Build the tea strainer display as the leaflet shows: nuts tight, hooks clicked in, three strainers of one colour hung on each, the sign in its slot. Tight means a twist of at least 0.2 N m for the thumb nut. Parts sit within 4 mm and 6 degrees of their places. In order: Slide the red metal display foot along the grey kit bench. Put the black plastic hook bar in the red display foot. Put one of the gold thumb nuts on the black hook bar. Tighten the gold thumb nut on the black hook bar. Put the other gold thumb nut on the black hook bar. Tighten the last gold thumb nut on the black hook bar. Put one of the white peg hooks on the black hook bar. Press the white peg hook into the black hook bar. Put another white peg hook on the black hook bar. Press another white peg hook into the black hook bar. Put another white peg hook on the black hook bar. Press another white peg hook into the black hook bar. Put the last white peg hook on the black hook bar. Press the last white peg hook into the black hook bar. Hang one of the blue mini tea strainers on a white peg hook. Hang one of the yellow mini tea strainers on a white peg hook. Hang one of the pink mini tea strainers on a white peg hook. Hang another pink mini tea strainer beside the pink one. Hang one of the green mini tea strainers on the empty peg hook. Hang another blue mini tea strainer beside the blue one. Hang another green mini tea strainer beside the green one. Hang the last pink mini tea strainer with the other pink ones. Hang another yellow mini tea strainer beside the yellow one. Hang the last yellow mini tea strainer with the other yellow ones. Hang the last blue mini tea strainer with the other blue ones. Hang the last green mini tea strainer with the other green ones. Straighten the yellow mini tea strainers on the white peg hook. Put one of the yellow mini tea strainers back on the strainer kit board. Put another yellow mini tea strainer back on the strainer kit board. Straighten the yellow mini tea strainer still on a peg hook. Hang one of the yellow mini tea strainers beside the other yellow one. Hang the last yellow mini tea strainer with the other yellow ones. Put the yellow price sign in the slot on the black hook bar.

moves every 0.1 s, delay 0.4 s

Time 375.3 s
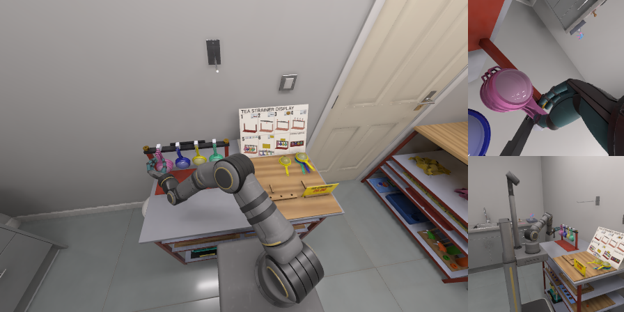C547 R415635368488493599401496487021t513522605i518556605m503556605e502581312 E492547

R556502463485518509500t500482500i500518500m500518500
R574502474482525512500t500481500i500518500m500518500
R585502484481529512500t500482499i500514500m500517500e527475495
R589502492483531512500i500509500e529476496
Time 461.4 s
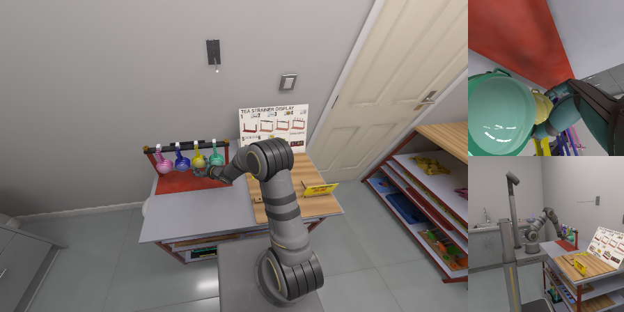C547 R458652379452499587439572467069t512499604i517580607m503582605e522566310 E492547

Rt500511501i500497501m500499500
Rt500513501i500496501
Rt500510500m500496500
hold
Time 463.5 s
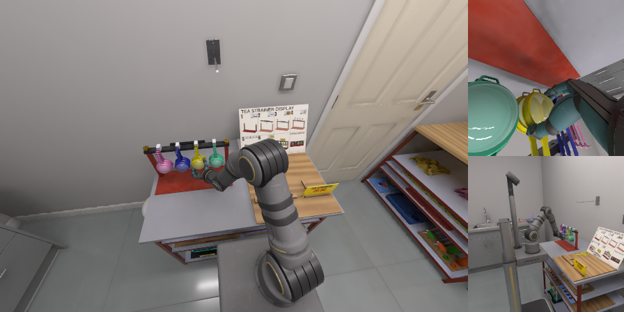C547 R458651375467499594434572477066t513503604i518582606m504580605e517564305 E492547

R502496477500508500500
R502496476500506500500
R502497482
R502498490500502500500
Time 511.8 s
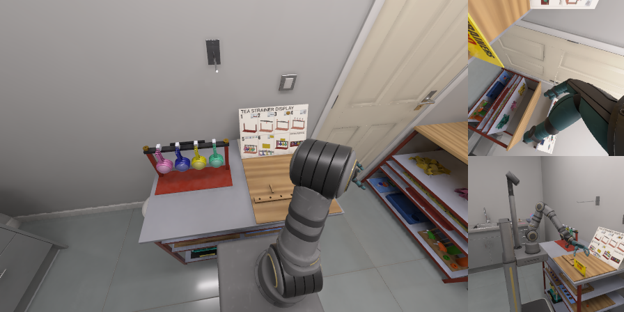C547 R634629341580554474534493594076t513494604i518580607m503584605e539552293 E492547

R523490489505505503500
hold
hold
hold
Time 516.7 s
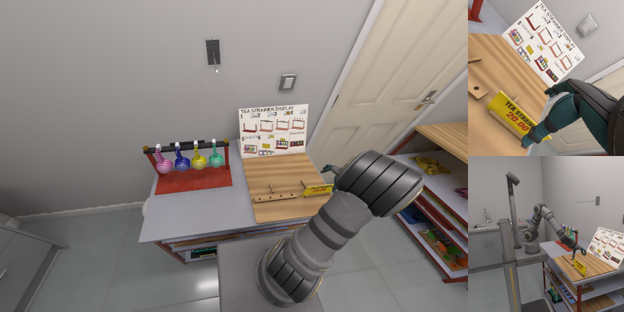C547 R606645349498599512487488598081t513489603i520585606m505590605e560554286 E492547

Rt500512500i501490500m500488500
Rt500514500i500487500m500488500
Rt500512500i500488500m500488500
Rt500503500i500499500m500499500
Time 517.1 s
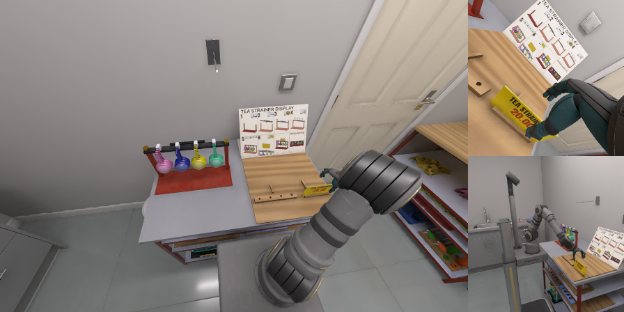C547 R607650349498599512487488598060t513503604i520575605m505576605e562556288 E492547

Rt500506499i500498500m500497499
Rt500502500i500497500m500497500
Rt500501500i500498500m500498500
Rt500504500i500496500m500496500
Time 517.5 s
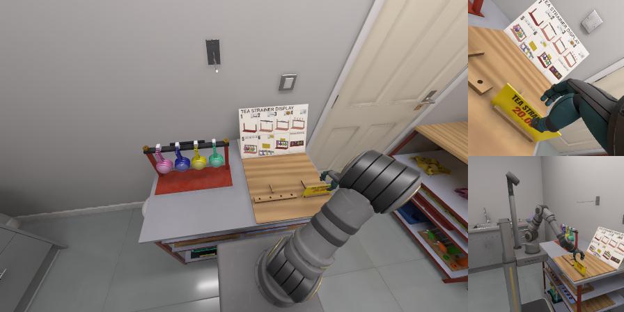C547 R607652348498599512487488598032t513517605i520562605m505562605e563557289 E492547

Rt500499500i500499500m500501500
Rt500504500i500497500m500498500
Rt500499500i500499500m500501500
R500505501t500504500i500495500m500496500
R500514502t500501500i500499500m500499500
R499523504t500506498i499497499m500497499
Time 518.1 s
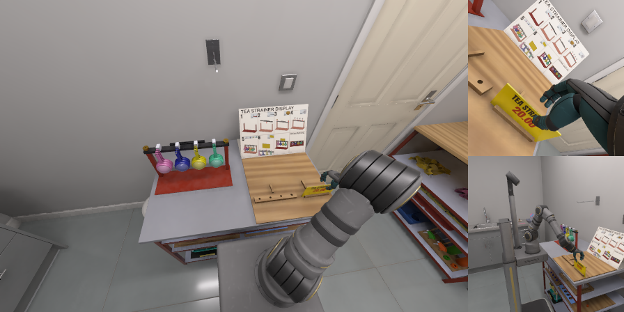C547 R607652348498599512487488598026t513521604i520559605m505559605e563557289 E492547

R499530505t500502500i500498500m500497500
R499531505t500503500i500497500m500498500
R499530504t500498501i500500501m500500501
R500524503t500501500i500499500m500499500
R500515502t500499500i500501500
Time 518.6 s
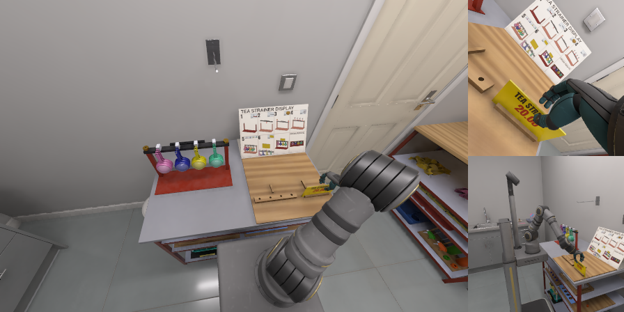C547 R606659349498599512486488598020t513524604i520556605m505557604e565560290 E492547

Rm500499500
hold
Rt500504500i500495500m500496500
hold
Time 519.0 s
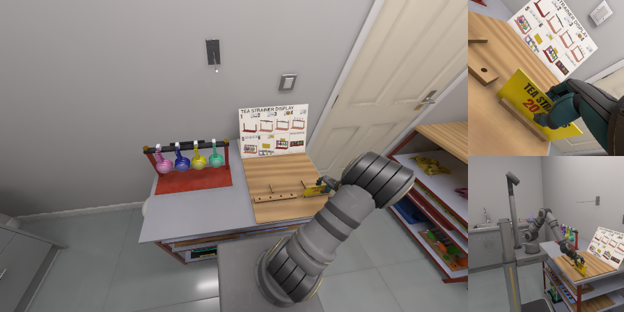C547 R606665350498599512487488598018t513524604i520554605m505555605e569562293 E492547

Ri500495500m500495500
Rt500503500i500494500m500495500
Rt500503500i500495500m500496500
Ri500494500m500495500
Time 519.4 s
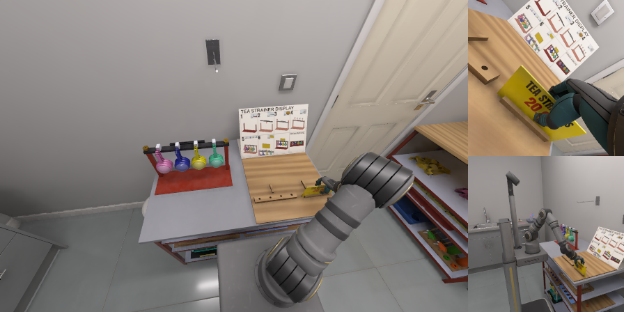C547 R606666350498599512487488598015t513525604i520553605m505553605e570563294 E492547

Rt499503500i500494499m500495500
Rt499503500m500495500
Ri500498500
Rt501504499i499498499m500499499
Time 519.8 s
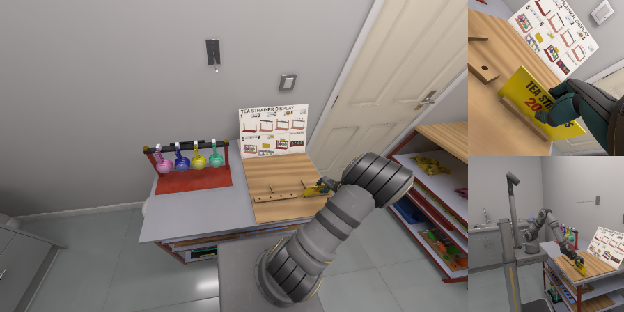C547 R606666350498599512487488598005t513529604i520547606m505547605e570563294 E492547

Rt501509496i498495498m500497497
Rt502513495i498493497m499495497
hold
hold
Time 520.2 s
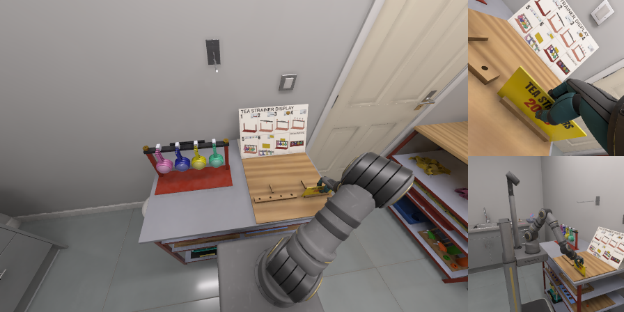C547 R606666350498599512487488598001t513530605i521544606m505544606e570563294 E492547

R499490500m500495497
R499479500
R499466501t501512496
R497458502500499501500
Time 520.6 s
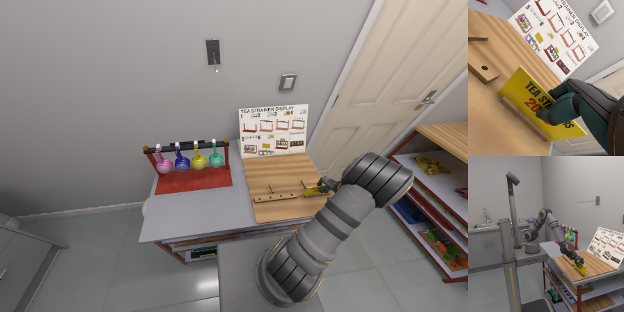C547 R606666350498599512487488598000t513532604i520543605m505543605e570563294 E492547

R485451508498498502500
R471448515496497503500
R452448524493496503500
R440451530491496504500
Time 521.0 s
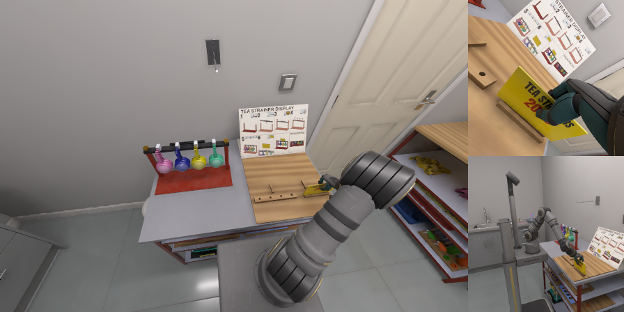C547 R606660350498599512487488598000t513532604i520543605m506543604e568561292 E492547

R431454533490495503500
R428457535491496503500
R425458535492497501500
R424459534493498501500
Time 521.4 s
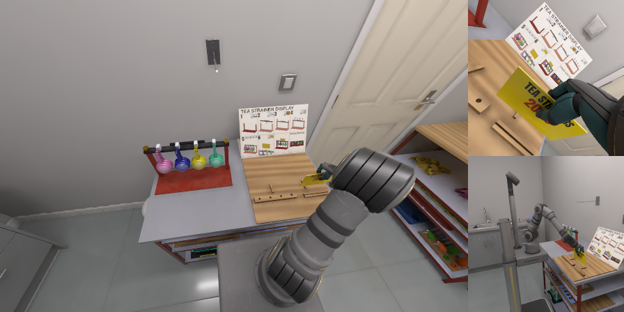C547 R596647355495600508483492598000t513532604i520543605m506543605e558557288 E492547

R423460532495498500500
R422461530496499500500
R421462528
R420463526499500499500
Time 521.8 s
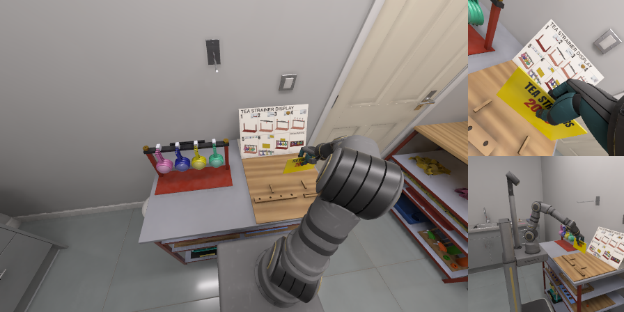C547 R574631365493600497480501598000t513532604i520543605m506543605e547550284 E492547

R419464524500501499500
R418466521502502498500
R416467519504502498500
R415468517506502498500
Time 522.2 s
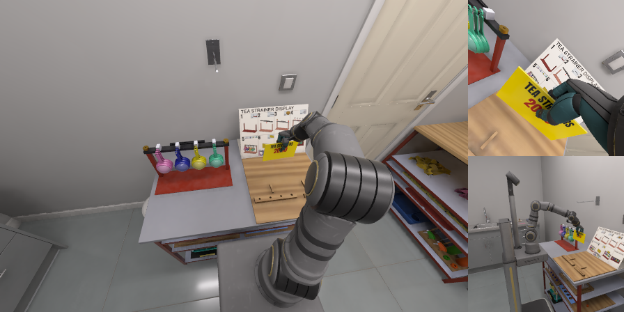C547 R550618374494600493478506597000t513532604i520543605m506543605e541548281 E492547

R414470514507502498500
R414472512509502498500
R413474510511502498500
R412477509513503498500
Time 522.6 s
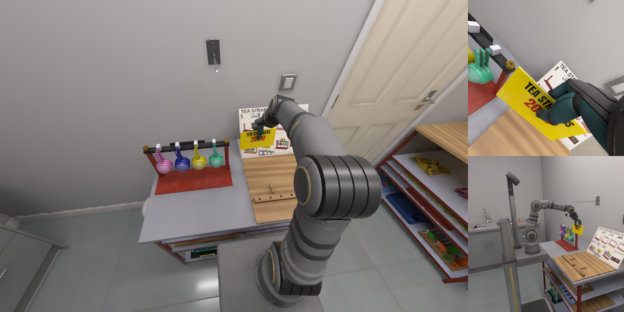C547 R524608381496600495480504598000t513532604i520543605m506543605e537548281 E492547

R410480507515503498500
R410485506517503497500t502512495i498493497m499495498
R409490504520503497500
R410496503522503497500
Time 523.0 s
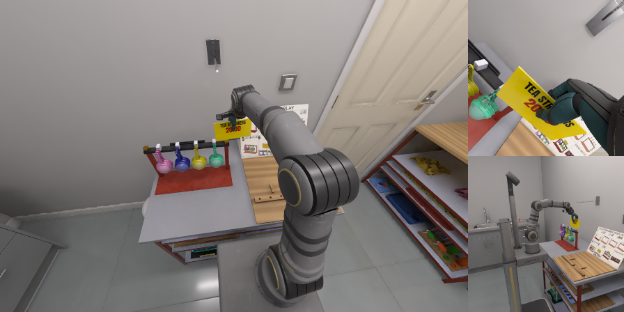C547 R497599385499600504482496598000t513532604i520543605m506543605e532549284 E492547

R416505500522503498500
R427515499521502499500
R450526498516501499500
R472533499
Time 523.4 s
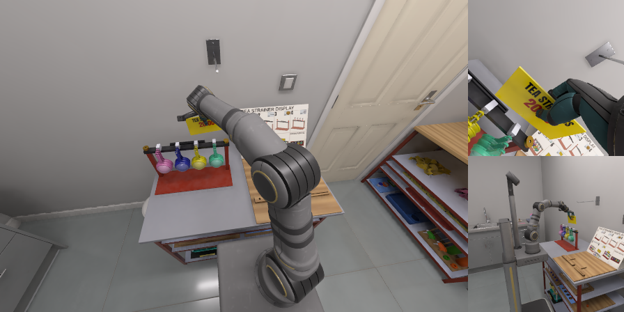C547 R469594388504598522484479597000t513532604i521542605m505544605e522552289 E492547

R490535500
R498531500
R501521500
hold
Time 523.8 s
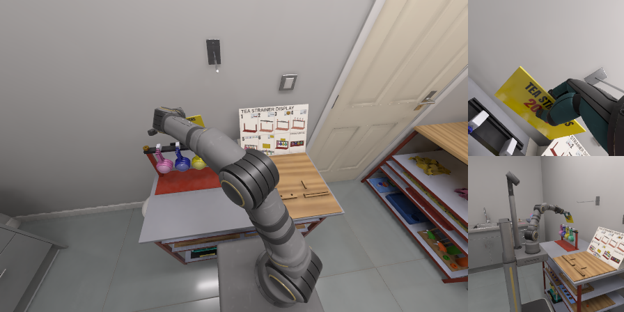C547 R447599388506591541486460591000t513532604i521542605m505544605e509559291 E492547

hold
hold
hold
hold
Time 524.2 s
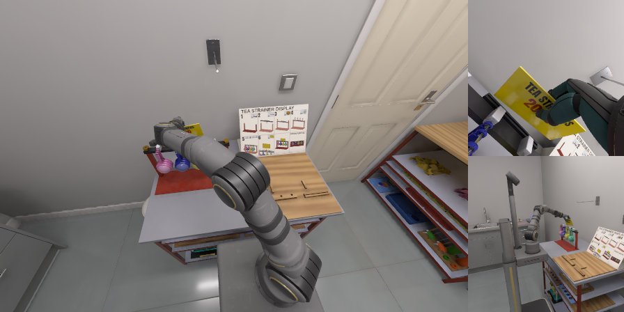C547 R445608388506590543486458590000t513532604i521542605m505544605e505561291 E492547

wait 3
R502499501
hold
hold
R502500500501502500500
R502502500501505501500
R503505500502507501500
R502506501501506501500
R502507501
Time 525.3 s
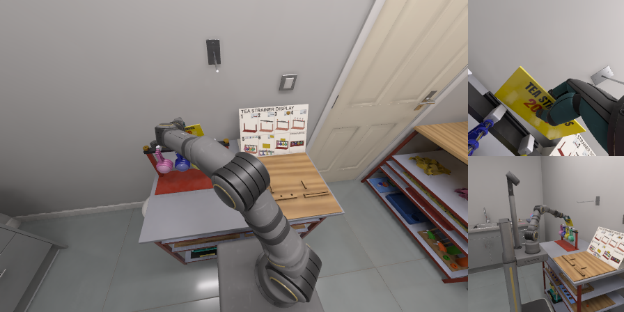C547 R446609388506590543486458590000t513532604i521542605m505544605e505561291 E492547

R502506501
R502505500
R501503499
hold
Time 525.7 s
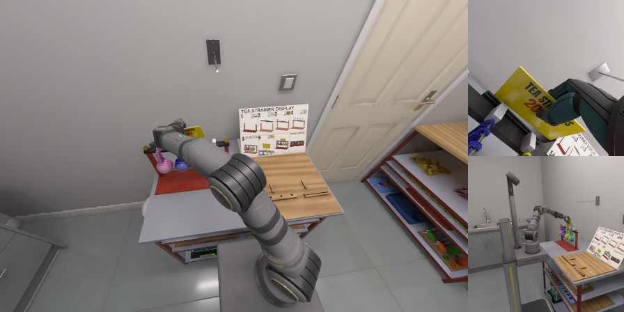C547 R446610388508589544492457590000t513532604i521542605m505544605e504562291 E492547

R501500499498500500500
R501500500496500500500t503512496i497493497
R501499503492500499500
R501500507488500498500
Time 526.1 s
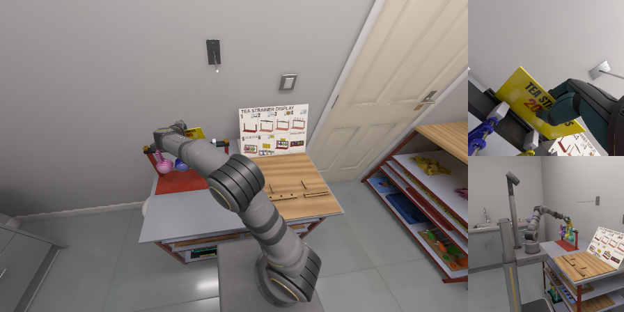C547 R446612388508589544493457590000t513532604i521542605m505544605e503562291 E492547

R500500509487500498500
R500500510486500498500
R499500509487500499500
R498501509488500499500
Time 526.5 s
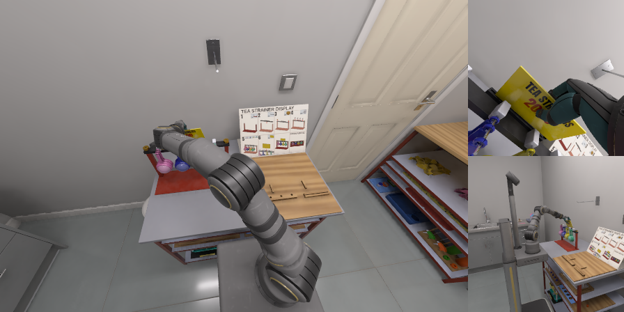C547 R446612388509591540492461592000t513532604i520542605m505543605e503563292 E492547

R497501508489500499500
R496501507490500499500
R496501505492500499500
R495501503
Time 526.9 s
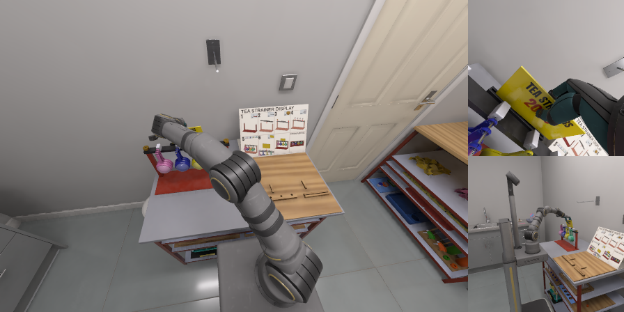C547 R446612390511596526492475597000t513532604i520542605m505543605e503567298 E492547

R496501501498500501500
R499503501499500504500
R502504501500500506500
R505505502499500507500
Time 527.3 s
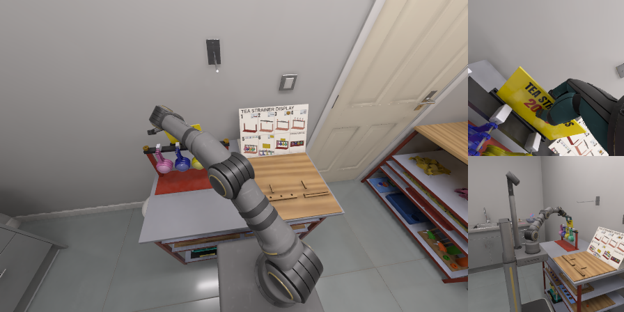C547 R444613392512598515492485599000t513532604i520542605m505543605e500573304 E492547

R506505501499500508500
R507505501499500508500
R506505501499500507500
R505506500
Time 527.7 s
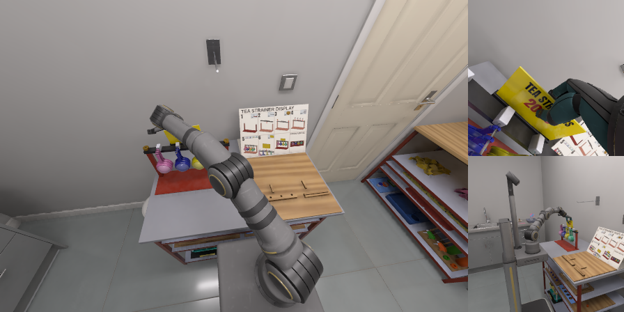C547 R443614392509599514492486599000t513532604i520542605m505543605e500575305 E492547

R503507500
R502507500
hold
hold
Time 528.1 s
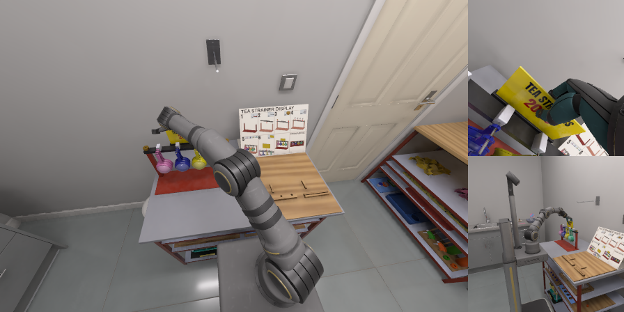C547 R445616392501599513493487599000t513532604i520542605m505543605e503571304 E492547

R501501500
hold
hold
Rt501509497i499495498m500496498
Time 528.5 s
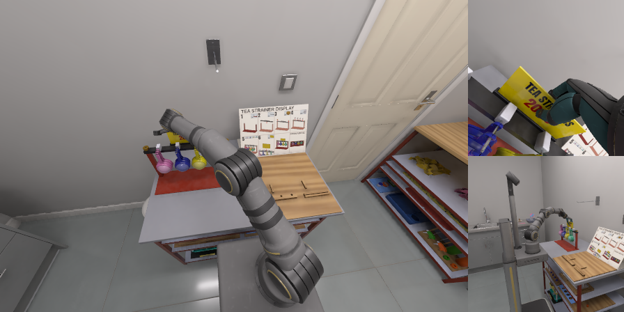C547 R445618392500599513493487599000t513532604i520542605m505543605e504570304 E492547

Rt500502499i500499499m500499499
Rt500499500i500501500m500501500
Rt500498500i500501500m500501500
Rt500498500i500502500m500502500
Rt501498500i500503500m500503500
Rt501494500i500509500m500508500
Rt500494500i500510500m500509500
Rt500496500
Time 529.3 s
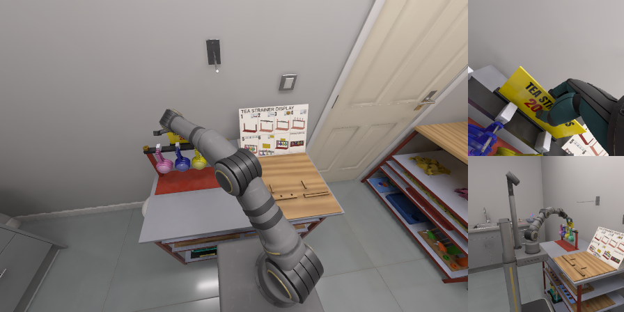C547 R445618392500599513493487599001t513530604i520544605m505545605e504570304 E492547

hold
R501497501t500498500i500504500m500503500
R501490500t500494500i500506500m500506500
R502479500i500506500
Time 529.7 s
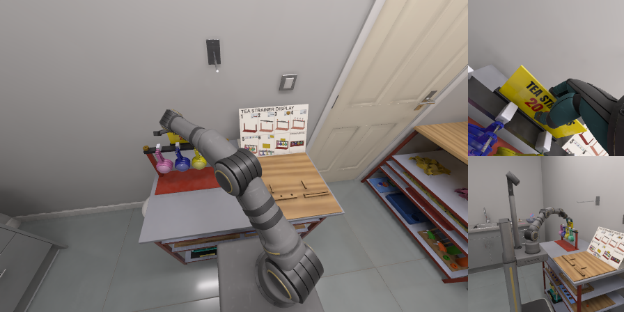C547 R445618392500599513493487599013t513526604i520550605m505551605e504570304 E492547

R502465500
R504455499t500497500i500503500m500503500
R511454493500499500500t500492500i500507500m500507500
R521460485t500487500i500512500m500512500
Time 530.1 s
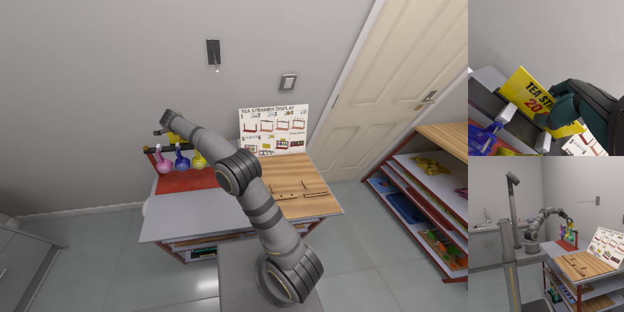C547 R445618392500599513493487599021t513523604i520556605m505556605e504570304 E492547

R533472475500498500500t500486500i500513500m500514500
R543483467499497500500m500510500
R549491463499497500500i500505500
R552495461499497500500
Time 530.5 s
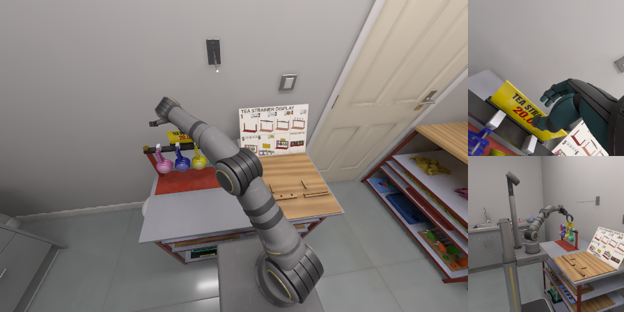C547 R446606392500599513493487599032t513517604i520562605m505562605e505569304 E492547

R551496462499497500500
R547497465
R539497471499498500500
R529498479
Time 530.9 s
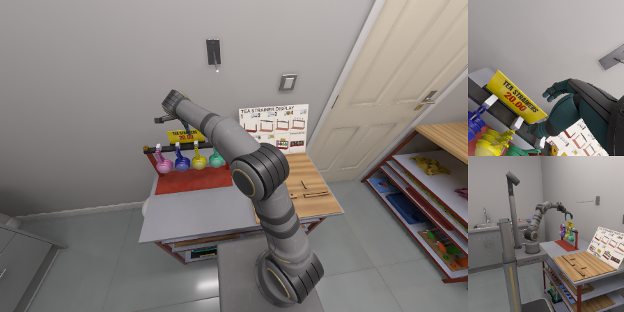C547 R457599383499599513490487599058t513504604i520575605m505575605e516557294 E492547

R518499488499499500500
hold
hold
hold
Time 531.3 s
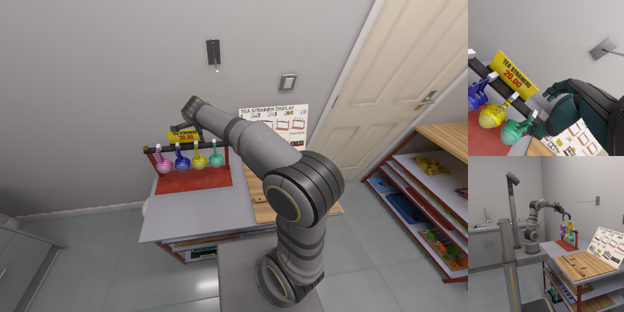C547 R471598372499599513488487598060t513503604i520575605m505576605e527548279 E492547

hold
hold
Rt500498500i500503500m500501500
Rt500493501i499507501m500505501
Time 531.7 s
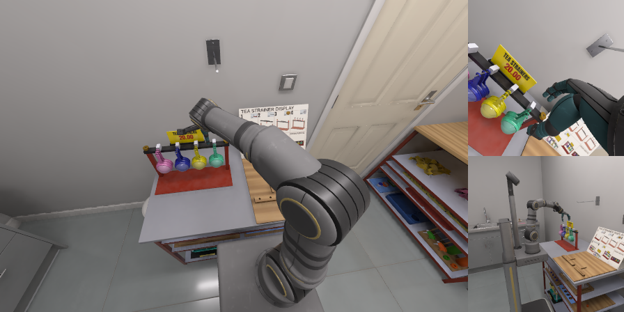C547 R476597369499599512487487598060t513503604i520575605m505576605e530547275 E492547

Rt500489500i498509500m499510500
Rt500488499i498509499m498512500
Ri498507498m498510499
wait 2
Ri500501500
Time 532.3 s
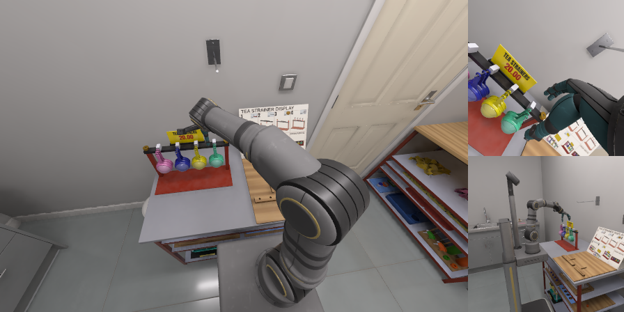C547 R476597369499599512487488598075t513495605i519583606m505582606e530547275 E492547

R500500500500499499500
R497503497502496495500
R493508493504492490500
R487515488507486482500
R482522483509481474500
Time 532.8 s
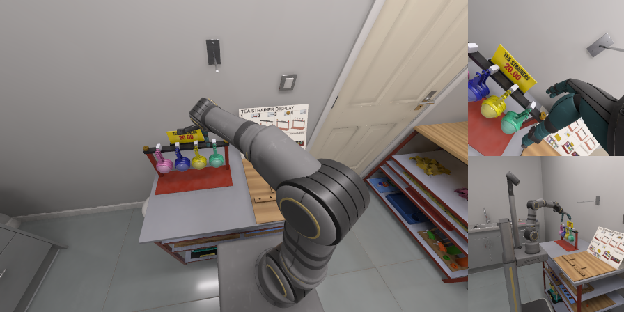C547 R476597369499599512487488598081t513489603i518590604m503590605e530547275 E492547

R478528479512476468500
R476532476514473464500
R475534475515470463500
R475536475515469463500m500499500
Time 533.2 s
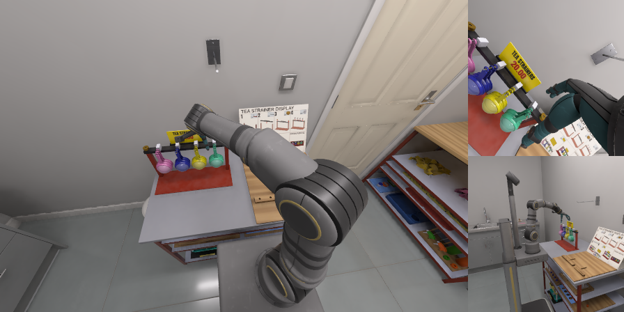C547 R474600366509598517476485596081t513489603i518589604m503590605e530547275 E492547

R476537475515468463500t500505501i500497501m500497500
R477539476516468464500t500502501i500498501m500498501
R478540477516467464500t500506502i500495502m500497501
R478541478516466465500t500499500i500499500m500500501
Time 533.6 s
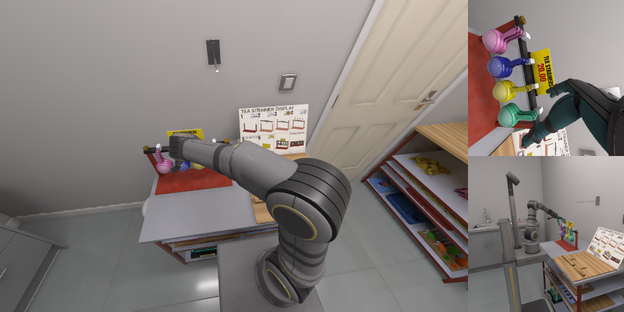C547 R467610360537585538444488582081t513489603i518589604m503590605e526548276 E492547

R479542480516466465500i500501500m500500499
R479543481516466465500m500501499
R479544484516466466500e472516519
R479545486517466466500
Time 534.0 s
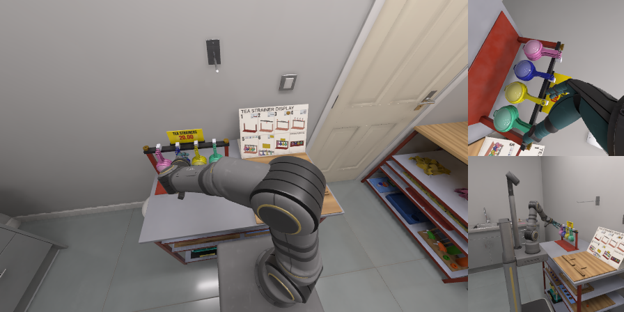C547 R460621353548558566418504557081t513493604i518586605m503587606e521549278 E492547

R480544490517465467500
R480544494517465467500
R480542501517465469500
R480538510516468471500
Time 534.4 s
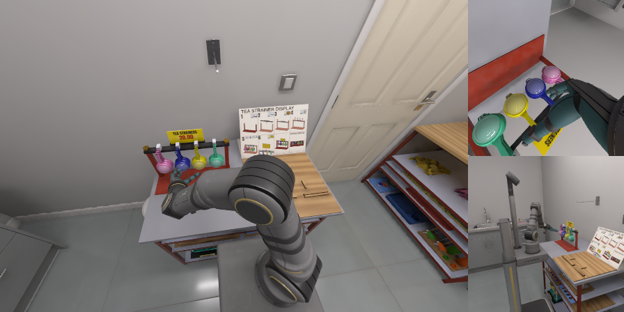C547 R452636348535528589409531526081t513492604i518588605m503588605e513556282 E492547

R484527524513475479500
R488516535508484486500
R492506538504492493500
R495501534
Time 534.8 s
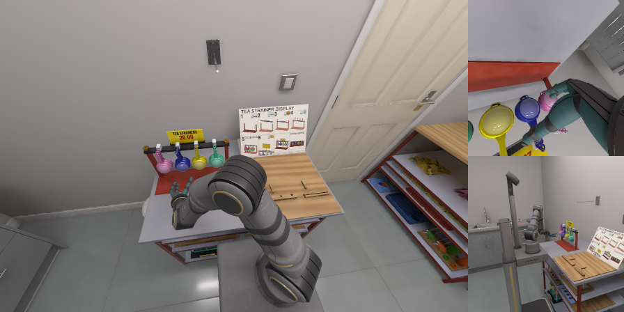C547 R444649346504502600420559502081t513491604i518588605m503588605e504563289 E492547

R498499522
hold
R501499504
hold
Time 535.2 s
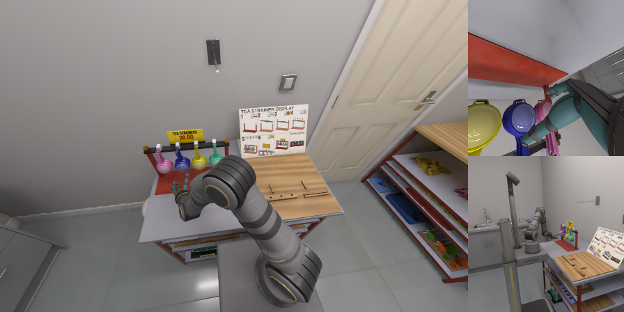C547 R440652356486493599430572495081t513491604i518588605m503588605e500566295 E492547

hold
hold
hold
R500499507500501500500
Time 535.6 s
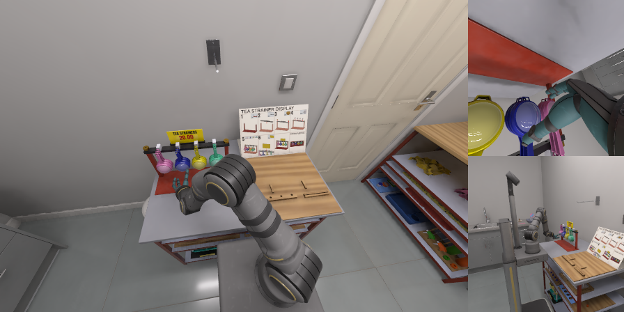C547 R439652360486493599431572495081t513491604i518588605m503588605e500568297 E492547

R499498514499502499500
R498498520
R498498521499502499500
R498498520
R499498517
R499498516
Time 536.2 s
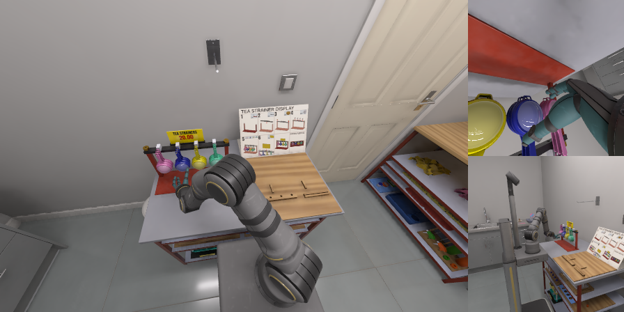C547 R439652363487494599431572496081t513491604i518588605m503588605e500568297 E492547

R500499514
R500499510
hold
hold
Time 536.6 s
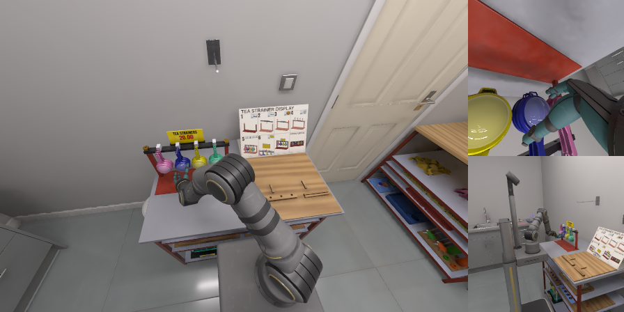C547 R438651369488494599431573496081t513491604i518588605m503588605e500569299 E492547

R501499501t500505501i500496501m500496501
Rt500507501i500494501m500494501
Rm500494500
Rt500504500i500496500m500496500
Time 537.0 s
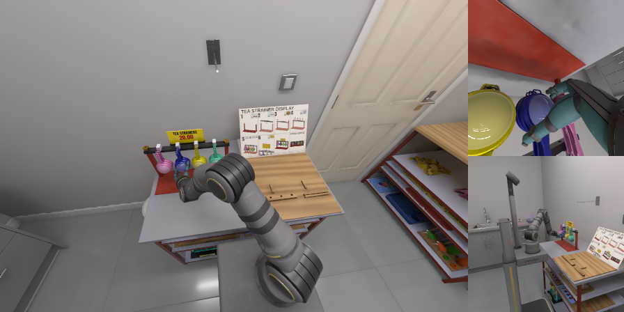C547 R438651371488494599431573496081t513491604i518588605m503588605e500570300 E492547

Rt500503500i500497500m500496500
Rt500503500i500497500m500495500
Rt500503500i500496500m500495500
Rt500499500i500501500m500495500
Rt500503500i500499500m501500500
Rt500508501i500497501m500499500
